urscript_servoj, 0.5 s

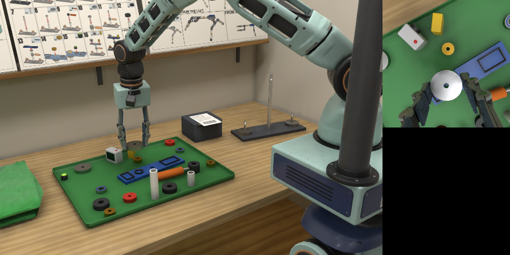R joints -47 50 -25 83 22 47 27, 555 291 110, 10 -1 -99, -19 -98 -1, 53. Torso joints 438. Base. Camera -451 705 568, 79 -49 -36, -53 -85 -2
servoj([-0.8209, 0.8790, -0.4440, 1.4508, 0.3832, 0.8135, 0.4693])
rq_move(157)
set_torso([0.438])
set_base([0.000, 0.000, 0.0000])

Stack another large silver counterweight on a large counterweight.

servoj([-0.6436, 0.7254, -0.4376, 1.6608, 0.3547, 0.7447, 0.2526])
rq_move(175)
